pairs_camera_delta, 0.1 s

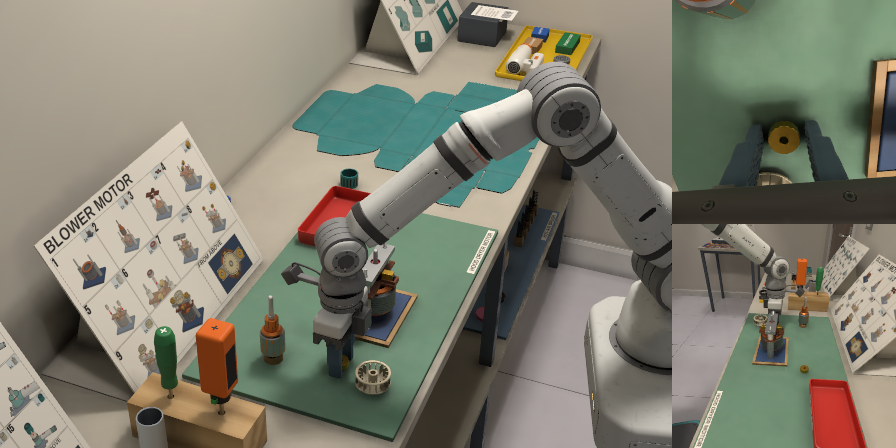R 8 220 1556, 0 83 56, 40 -51 76, 36. Camera 1067, 0 -83 -55

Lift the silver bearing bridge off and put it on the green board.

position x=+0 y=-4 z=-3 rotation rx=+0.0 ry=-0.1 rz=+0.0
